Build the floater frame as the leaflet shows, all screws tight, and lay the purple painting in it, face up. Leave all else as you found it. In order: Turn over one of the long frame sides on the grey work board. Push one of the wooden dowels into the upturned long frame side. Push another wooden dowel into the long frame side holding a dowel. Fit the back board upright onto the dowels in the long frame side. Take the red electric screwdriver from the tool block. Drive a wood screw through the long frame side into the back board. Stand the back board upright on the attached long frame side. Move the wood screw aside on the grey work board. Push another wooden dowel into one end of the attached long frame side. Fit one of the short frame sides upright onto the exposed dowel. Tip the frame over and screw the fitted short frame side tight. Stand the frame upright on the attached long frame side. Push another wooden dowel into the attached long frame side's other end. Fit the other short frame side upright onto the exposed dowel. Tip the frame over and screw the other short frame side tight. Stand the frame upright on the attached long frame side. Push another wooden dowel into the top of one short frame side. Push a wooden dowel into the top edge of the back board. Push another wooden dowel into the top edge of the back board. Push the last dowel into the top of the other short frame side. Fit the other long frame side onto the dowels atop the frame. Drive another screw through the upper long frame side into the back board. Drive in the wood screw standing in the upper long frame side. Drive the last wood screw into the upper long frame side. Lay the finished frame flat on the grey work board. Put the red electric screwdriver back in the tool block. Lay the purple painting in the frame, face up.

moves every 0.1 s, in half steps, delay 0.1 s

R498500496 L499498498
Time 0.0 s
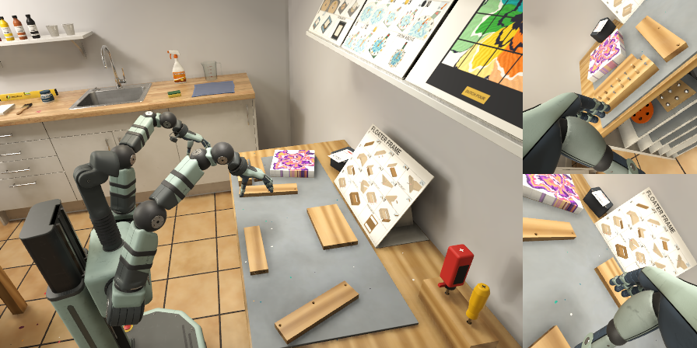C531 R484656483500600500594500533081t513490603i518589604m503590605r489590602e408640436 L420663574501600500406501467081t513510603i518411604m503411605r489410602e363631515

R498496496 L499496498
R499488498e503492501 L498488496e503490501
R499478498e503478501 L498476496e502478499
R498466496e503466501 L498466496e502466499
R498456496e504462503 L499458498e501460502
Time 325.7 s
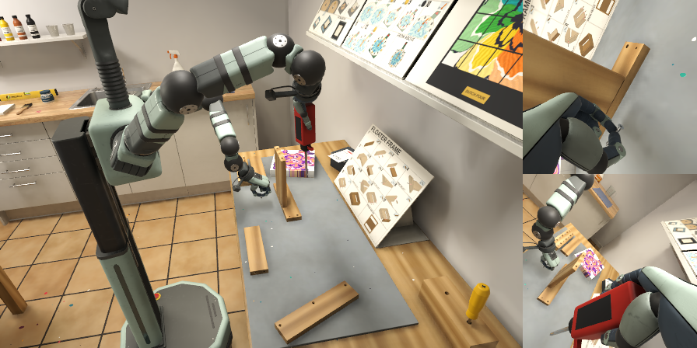C531 R519582450503600506504493600031t492517600i519556605m505564605r487561601e451547422 L488686519498599517400500492000t514469590i516457592m505463557r492465550e445595554

L479480584e487480577
L483476582501502502500
L490470578
L498464576501502502500
L512464573498504501500
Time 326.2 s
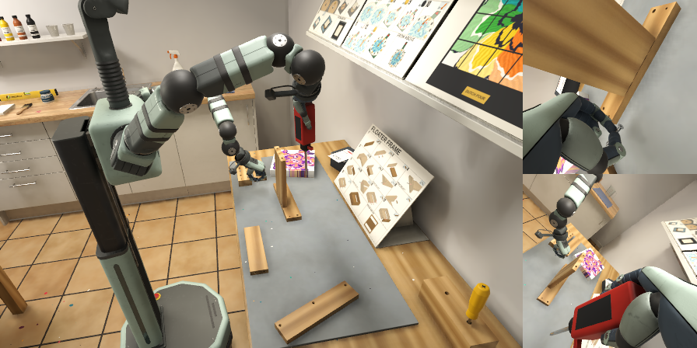C531 R519582450503600506504493600031t492517600i519556605m505564605r487561601e451547422 L485680540498598518400499493000t514469590i516457592m505463557r492465550e441588573

L526474570498506501500
L537504560500506500500
L543534550499504498500
L541558539499504498500
L538564532e507558501
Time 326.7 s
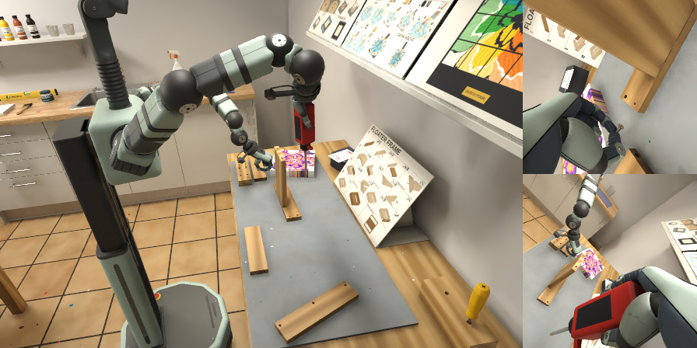C531 R519582450503600506504493600031t492517600i519556605m505564605r487561601e451547422 L494681555498598517400499497000t514469590i516457592m505463557r492465550e435586585

L528556523501502497500
L520542516i501504497
L509522509t501498499i501503497
hold
hold
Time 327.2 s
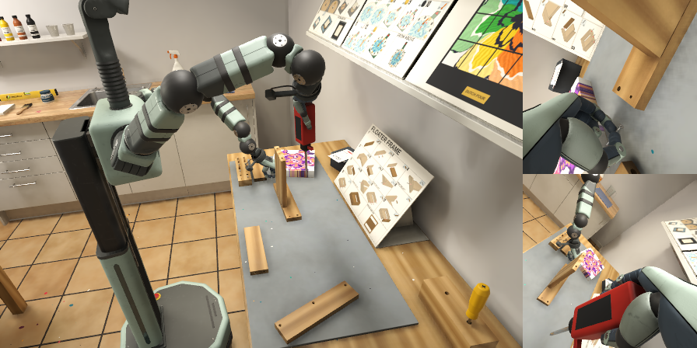C531 R519582450503600506504494600031t492517600i519556605m505564605r487561601e451547422 L501692560499598518400500499000t515469590i516457592m505463557r492465550e437596584

Li500503499
L496500502
L496508502
L496516502499502498500
L496520500
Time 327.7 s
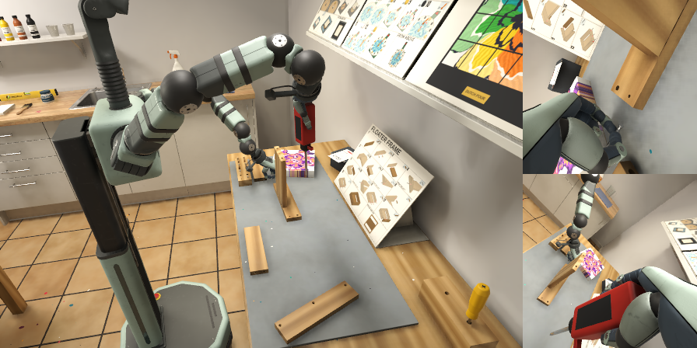C531 R519582450503600506504493600031t492517600i519556605m505564605r487561601e451547422 L501693560500598518400500499000t515470591i516457592m505463557r492465550e437596584

Rt525548477i498474487 L496518502
L498510501
hold
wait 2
L496500502
L496504502
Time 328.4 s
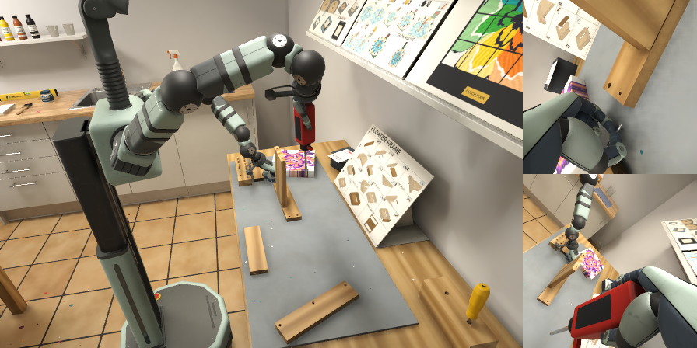C531 R519582450503600506504493600031t493517601i519556605m505564605r487561601e451547422 L501697560500598517400500500000t515470591i516457592m505463557r492465550e437599584

L496506502
L496508502
L498508501
L496498502
hold
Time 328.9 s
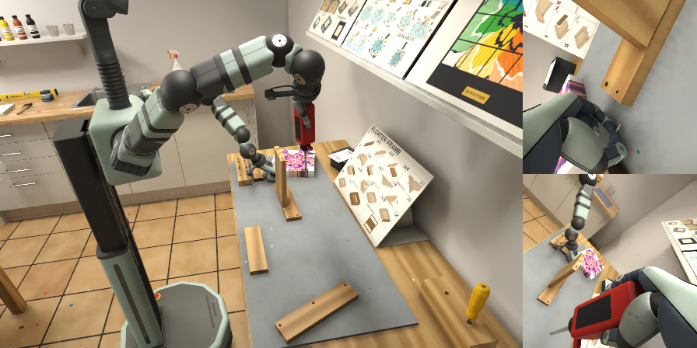C531 R519582450503600506504493600031t493517601i519556605m505564605r487561601e451547422 L501698560501598517400501500000t515470590i516457591m505463557r492465550e437600584

hold
hold
hold
hold
Lt499497499i500502499
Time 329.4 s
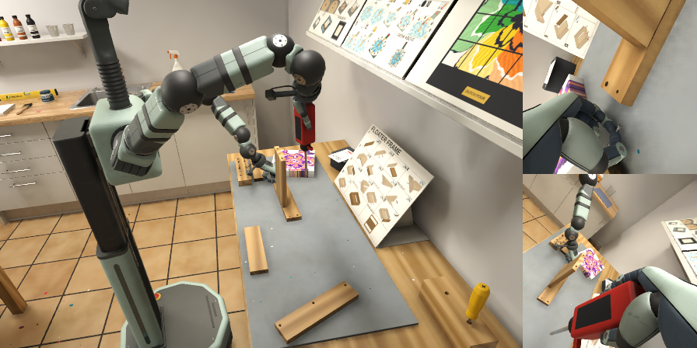C531 R519582450503600506504494600031t493517601i519556605m505564605r487561601e451547422 L501698560500598517400500500000t515470591i516457591m505463557r492465550e437600584

L497498499t500499500i500501500
Lt500501500i500499500
hold
L496498502i500499500
Lt500502500i500499500
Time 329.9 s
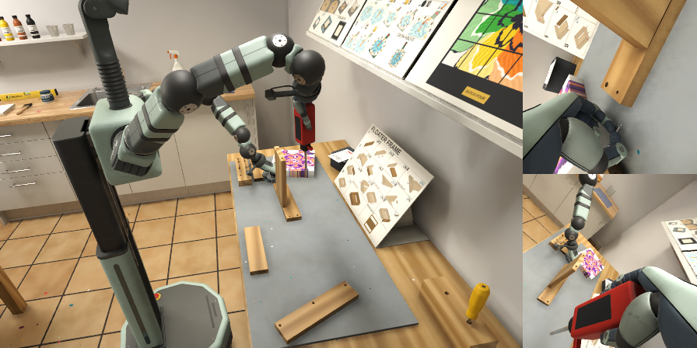C531 R519582450503600506504493600031t493517601i519556605m505564605r487561601e451547422 L501698560500598517400500500000t515470591i516457592m505463557r492465550e437600584

Lt500503500i499498500
Lt500506500i499492500m500500502r500500502
Lt500507501i499489500m500501503r500501503
Lt499505500i499491500m500500504r500501504
Lt499501500m500501503
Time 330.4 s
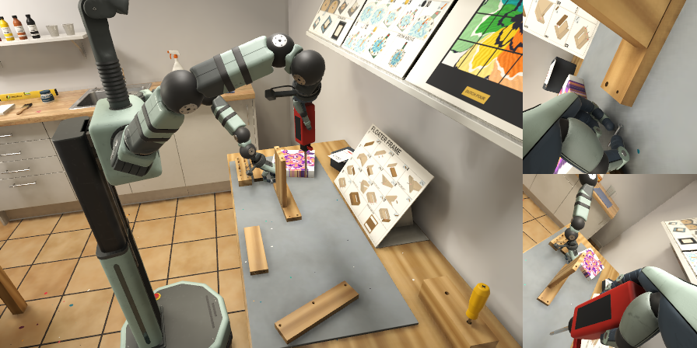C531 R519582450503600506504493600031t493517601i519556605m505564605r487561601e451547422 L501698560500598517400500500006t515476591i515450592m505463559r492466552e437600584

Lm500500502r500500502
hold
Lt500499500m500499501r500500501
hold
L498496501
L498494501
L496486500
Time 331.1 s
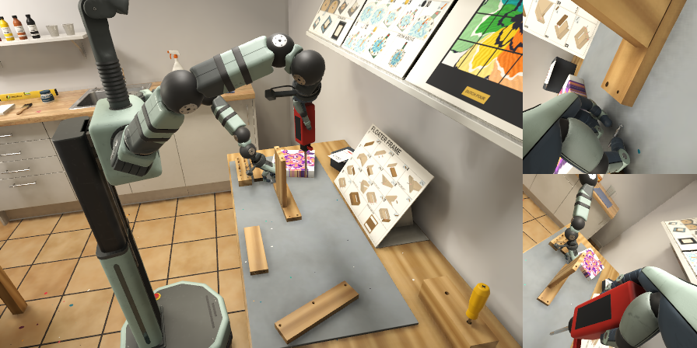C531 R519582450503600506504493600031t493517601i519556605m505564605r487561601e451547422 L501697560500598517400500500009t514476591i515445592m506463562r492466555e437600584

Rt523548477i497474487 L496478500
L496468502
L496460502
Ri495477489 L496466502
L497482499
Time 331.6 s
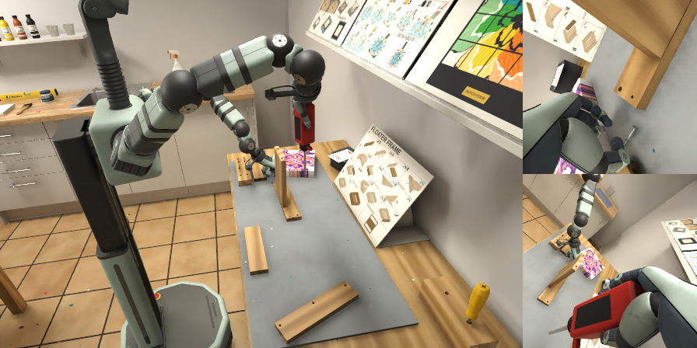C531 R519582450503600506504493600031t493517601i522555604m506565605r488561601e451547422 L501690560500598517400501500009t514476591i515445592m505463562r492466555e436595585

hold
Ri497474487
hold
L496484502
Ri496476488 L496466502
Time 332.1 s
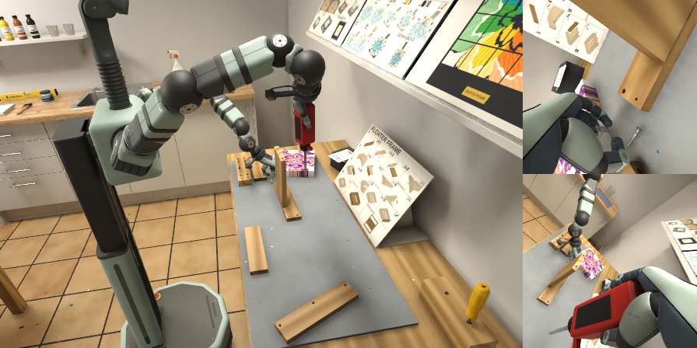C531 R519582450503600506504493600031t493517601i521555604m506565605r487561601e451547422 L501689560500598517400500500009t514476591i515445592m505463562r492466555e436593585

L496466502
hold
L496496502
hold
hold
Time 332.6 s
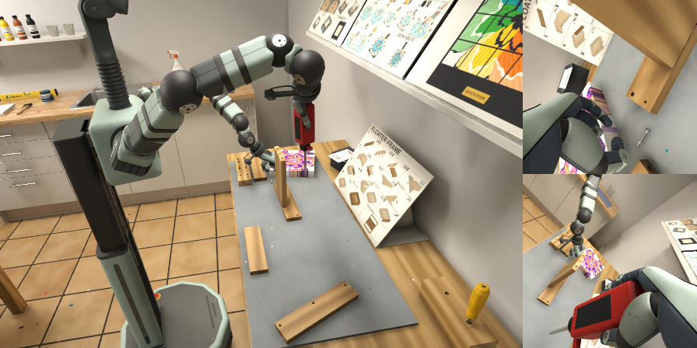C531 R519582450503600506504493600031t493517601i520556604m505564605r487561601e451547422 L500684560500598517400500500009t514476591i515445592m506463562r492466555e435590586

hold
Li500500501
Lt501504504i499495506m499500505
Lt500514512i501483513m499495523
Lt501527513i501472512m499474538
Lt500530508i505473506m501454536
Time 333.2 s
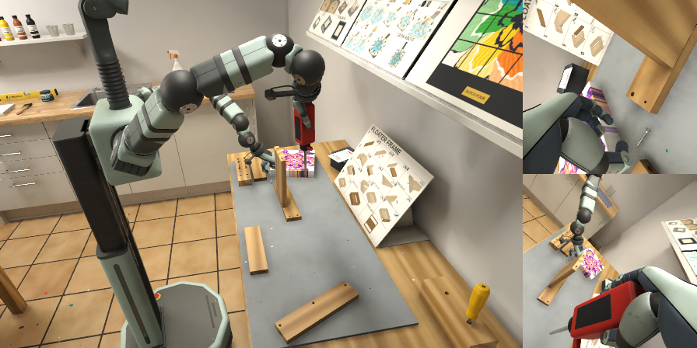C531 R519582450503600506504493600031t493517601i520556604m505564605r487561601e451547422 L500684560500598517400500500023t515484599i514433602m504463576r492466555e435590586

Lt498521502m503455521
Lt498511499i502494499m500468506
Li502498500m500485500
hold
Lt500495501i501501500m500500499
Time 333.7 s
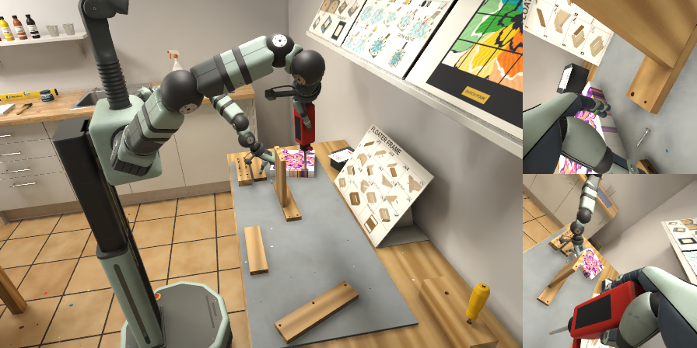C531 R519582450503600506504493600031t493517601i520556604m505564605r487561601e451547422 L501684560500598517400500500081t513510603i519411604m506411606r492466555e435590586

L496480502498508501500t500491501i500504501m500505500
L496458502496516502500t500488501i500507501m500508500
L489444506495524503500t499488500i500510501m500510500
L476444511492532502500t499489500i500511500m500511500e463464545
L456458524492534502500t500489500i500511500m500511500e447476562
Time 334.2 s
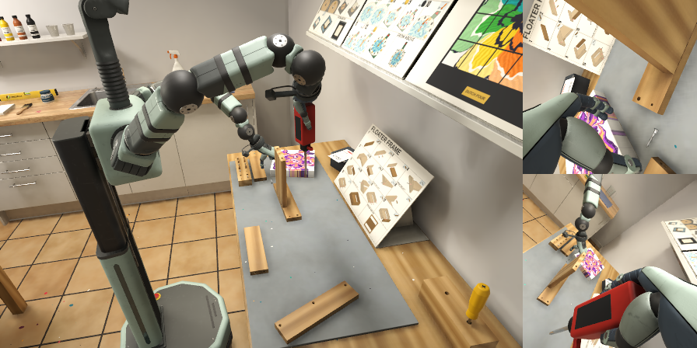C531 R519582450503600506504493600031t493517601i520556604m505564605r487561601e451547422 L500676560501599515401499513064t513497604i520420606m505420605r492466555e433584589

L438478533493534504500t500489500i500511500m500511500
L428492539493534504500t500488500i500511500m500512500
L424496541493534504500t500488500i500511500m500512500
L422498540492534502500t500491500i500511500m500512500
L421498538492536502500t500498500i500505500m500505500
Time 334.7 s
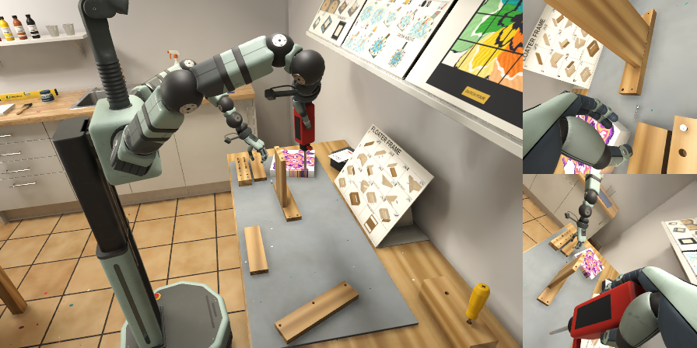C531 R519582450503600506504494600031t493517601i520556604m505564605r487561601e451547422 L483672569501600509410498543030t513480604i520437606m505438605r492466555e416579606

L423500539495534503500t500498500i500505500m500505500
L423500539495534503500i500502499m500502499
L432508534493534504500t500501500i500501500m500501500
L443520529493534504500t500501500i500501500
L465534519495530503500t500496499i500502500m500502500r500500499
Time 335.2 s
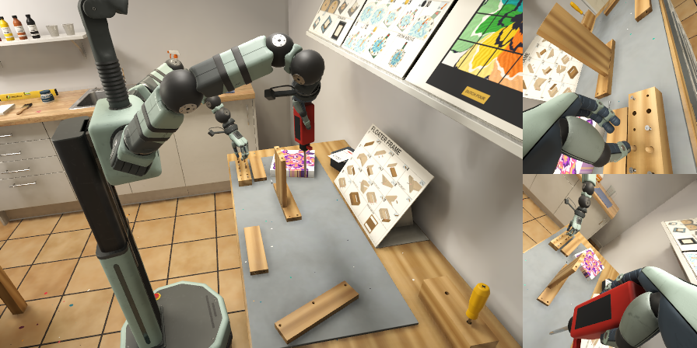C531 R519582450503600506504493600031t493517601i520556604m505564605r487561601e452547422 L465673579501600502427499569022t513478605i520443605m505444605r492466555e398580617

L486542508496524502500t500499500i500501500m500501500r500500501
L496530502496514502500t500499500i500501500r500500501
L497512499t500495499i500503499m500502499r500500499e509516500
L497500499t500501500i501500500m499500500r500500499
Lt500497499i500502499m500502499
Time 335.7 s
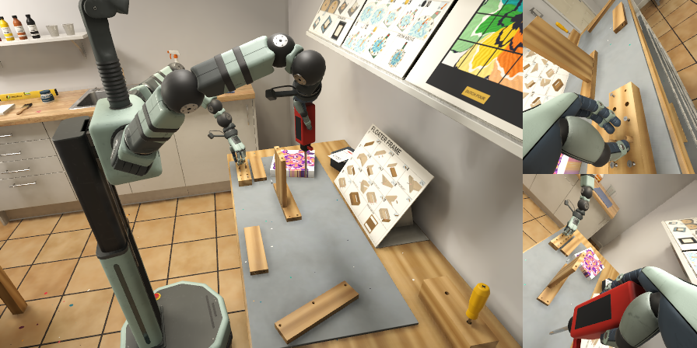C531 R519582450503600506504494600031t493517601i520556604m505564605r487561601e452547422 L462680580499600499438500579016t513475604i520446605m505445605r492466555e399584618

Lt500502501i500499501m500500501r500500501
L500504500
L504510498502500499500
L504516498
L502518499
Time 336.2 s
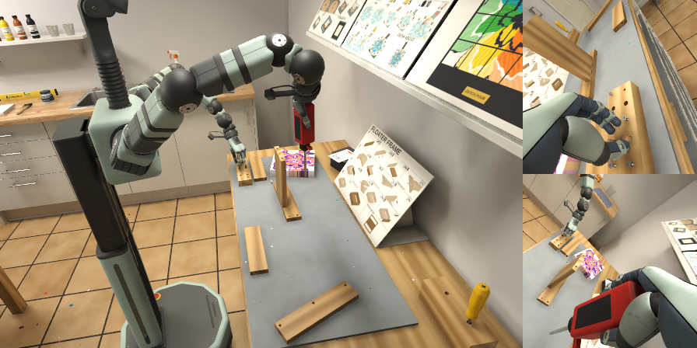C531 R519582450503600506504494600031t493517601i520556604m505564605r487561601e452547422 L462682580500600500438500579018t512476605i520445606m505446606r492466556e400585618

L500518500
L497516499t500498500i500503500m500502500
L497512499t500494500i500506500m500505500
L498508501t500494500i500507500m500506500
L498504501t500494500i500506500m500506500
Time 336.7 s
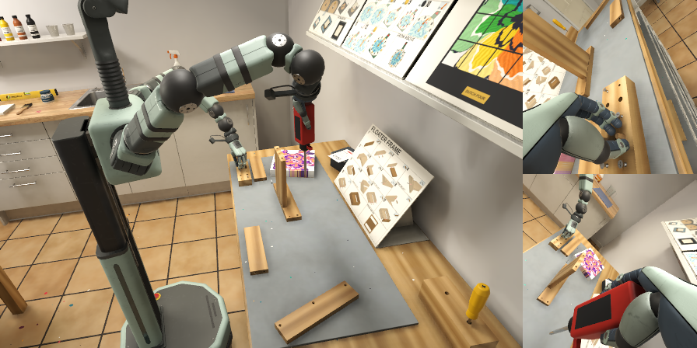C531 R519582450503600506504494600031t493517601i520556604m505564605r487561601e451547422 L463686580500600500438500578012t513473605i520449606m505448606r492466556e402588617

Lt500496499i500503499m500503499r500500499
Lt500499499r500500499
Lt500499500m500501500r500500499
Lt500501500m500499500r500500501
Lt500496499i500502499m500502499r500500499
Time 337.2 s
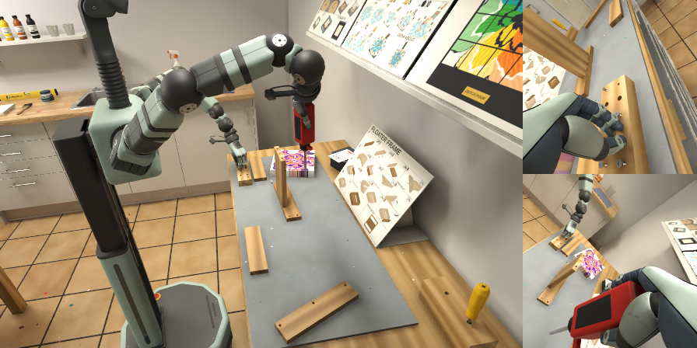C531 R519582450503600506504494600031t493517601i520556604m505564605r487561601e452547422 L463687580500600500438500579004t513469604i520453605m505453605r492466555e402588617

Lt501493498i499504499m500503498r500500498
hold
Lr500500498
Lr500500498
Lm500503499r500500498
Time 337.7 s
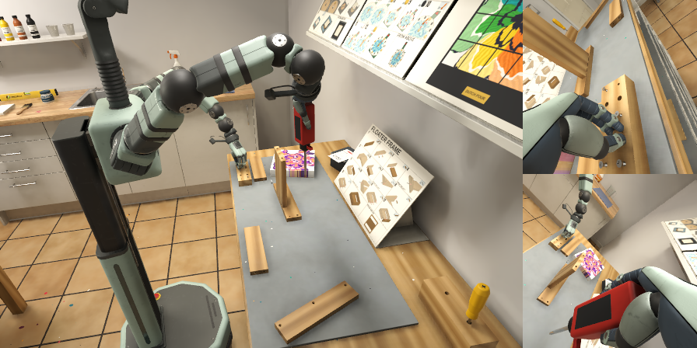C531 R519582450503600506504494600031t493517601i520556604m505564605r487561601e452547422 L463687580500600500438500578001t513467604i519454605m505453604r492466553e402588617

Lr500500498
Lr500500498
hold
L497500499
L499500498t500495498r500499499
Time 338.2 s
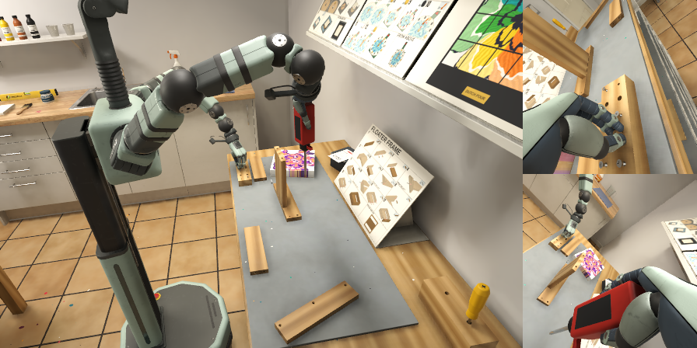C531 R519582450503600506504494600031t493517601i520556604m505564605r487561601e452547422 L463687580500600500438500578001t513467604i519454605m506454604r492466550e402588617

hold
hold
hold
L497492499r500499499
L497486499
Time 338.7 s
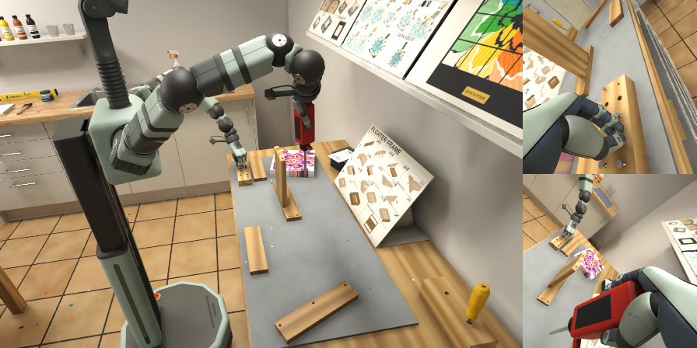C531 R519582450503600506504494600031t493517601i520556604m505564605r487561601e452547422 L463687580500600500438500578001t513467604i519454605m506454604r492465549e402588617

L497482499
L497478499
L497466499
L497458499
L496458502
